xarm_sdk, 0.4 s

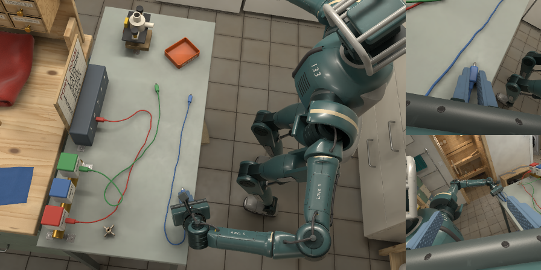R 303 -81 1304, -14 98 -17, 98 11 -17, 110. L 375 465 898, 39 -63 -67, -85 -53 1, 14. Base. Camera 319 807 2098, 5 -43 -90, -95 -31 9
right.set_servo_cartesian([303.3, -80.6, 1304.3, -133.9, -76.1, 51.3])
right.set_gripper_position(850)
left.set_servo_cartesian([375.2, 464.6, 897.9, 179.4, -47.8, -57.8])
left.set_gripper_position(106)
base.move(0.0, 0.0, 0.0)

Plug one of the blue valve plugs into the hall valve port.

left.set_servo_cartesian([377.1, 465.3, 908.9, 179.4, -47.8, -56.3])
left.set_gripper_position(0)
base.move(0.2, 0.0, 0.0)
